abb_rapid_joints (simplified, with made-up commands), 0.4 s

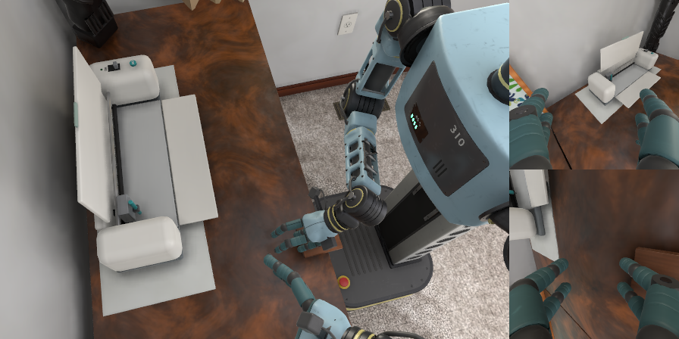R joints 6 4 -67 108 -31 -90 -117, 368 50 55, 66 0 -75, -75 0 -66, 64, tips 19 -40 131, 19 40 131, -19 40 131, -19 -40 131. L joints 38 90 -22 132 -85 39 -87, 488 208 398, 69 -56 -46, -65 -76 -4, 112, tips 19 66 131, 19 -66 131, -19 -66 131, -19 66 131. Torso joints 678. Camera 501 254 972, -9 -40 -91, -97 23 0
T_ROB_R: MoveAbsJ [5.9,3.7,-66.9,108.4,-31.2,-89.7,-117.1], v10, fine, tool0;
T_ROB_R: g_MoveTo 64.2;
T_ROB_R: Set_thumb [18.6,-40.2,130.8];
T_ROB_R: Set_index [18.6,40.2,131.2];
T_ROB_R: Set_middle [-18.6,40.1,131.2];
T_ROB_R: Set_ring [-18.6,-40.3,131.2];
T_ROB_L: MoveAbsJ [37.6,90.2,-22.5,131.8,-85.0,38.9,-87.2], v10, fine, tool0;
T_ROB_L: g_MoveTo 111.7;
T_ROB_L: Set_thumb [18.6,66.1,131.0];
T_ROB_L: Set_index [18.6,-66.2,131.0];
T_ROB_L: Set_middle [-18.6,-66.2,131.0];
T_ROB_L: Set_ring [-18.6,66.2,131.0];
Set_torso [677.7];

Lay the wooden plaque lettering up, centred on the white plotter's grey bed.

T_ROB_R: MoveAbsJ [0.7,9.9,-85.3,109.4,-60.6,-90.6,-100.0], v200, fine, tool0;
T_ROB_R: g_MoveTo 64.6;
T_ROB_R: Set_thumb [18.6,-39.7,131.2];
T_ROB_R: Set_index [18.6,40.6,131.2];
T_ROB_R: Set_middle [-18.6,40.6,131.2];
T_ROB_R: Set_ring [-18.6,-40.6,131.2];
